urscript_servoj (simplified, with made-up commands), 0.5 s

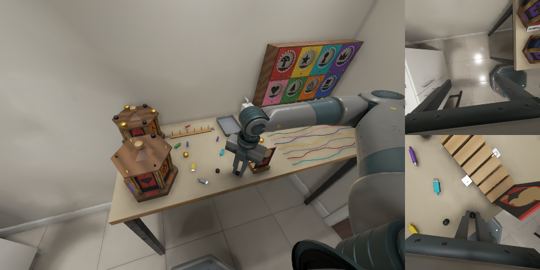R joints 90 58 -97 138 -95 85 -50, 418 -258 19, 0 0 -100, -77 -64 0, 17. L joints -7 118 19 101 119 -94 18, 458 536 295, 0 0 -100, 0 -100 0, 128. Torso joints 596. Base. Head -16 42. Camera 134 -22 528, 71 -20 -67, -27 -96 0
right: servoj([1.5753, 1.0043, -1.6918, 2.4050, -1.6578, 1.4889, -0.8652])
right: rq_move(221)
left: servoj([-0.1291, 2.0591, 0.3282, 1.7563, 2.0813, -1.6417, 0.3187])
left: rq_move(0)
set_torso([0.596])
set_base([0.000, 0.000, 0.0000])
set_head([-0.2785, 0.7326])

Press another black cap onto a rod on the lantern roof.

right: servoj([1.7299, 0.7746, -1.5996, 2.3750, -1.4348, 1.5453, -0.6727])
right: rq_move(255)
left: servoj([-0.1285, 2.0621, 0.3300, 1.7523, 2.0844, -1.6448, 0.3168])
set_torso([0.594])
set_base([0.000, 0.000, 0.0005])
